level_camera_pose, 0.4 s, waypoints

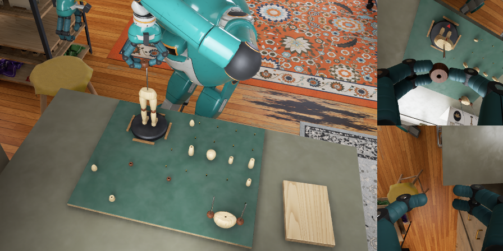R -358 733 1044, 0 100 -1, -21 -1 -98, 35, tips 0 -27 129, 12 26 131, -12 25 131. L -95 681 833, -4 100 -2, 98 4 18, 21, tips 0 20 129, 12 -18 130, -12 -18 131. Base. Camera 990, 4 75 66, 100 -5 0
R410683511500600499479499402035t500500500i500500500m500500500 L476670458496600498598504518021t500500500i500500500m500500500 B500500500

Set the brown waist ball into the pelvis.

R411684511500600499479499402035i500499500 L478671460497600499599503513006t500497499i500503499m500504498
